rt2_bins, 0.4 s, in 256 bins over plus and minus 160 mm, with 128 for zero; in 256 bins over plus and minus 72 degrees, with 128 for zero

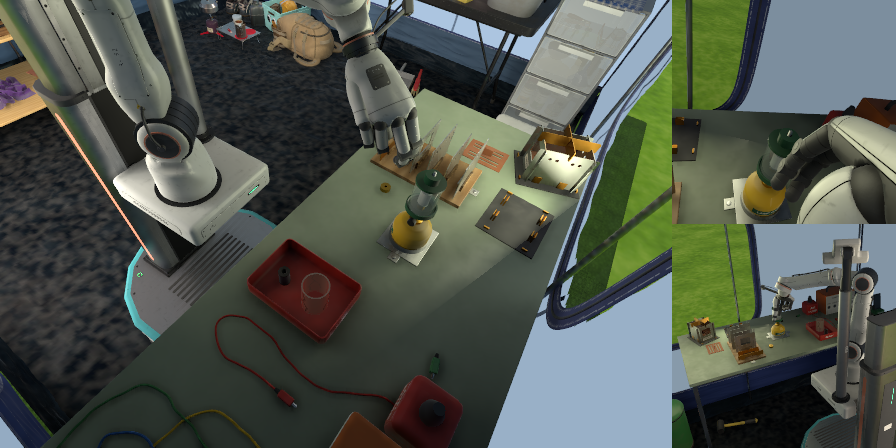R 524 214 203, 18 22 -96, 79 -62 1, 56, tips 21 23 177, 34 102 178, 9 99 178, -14 57 94, -30 56 85. Base. Camera 697 -363 684, -27 54 -80, 84 54 7

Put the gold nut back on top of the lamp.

0 122 153 76 115 138 151 176 128 134 127 128 126 127 128 124 127 128 128 126 128 128 126 128 128 128
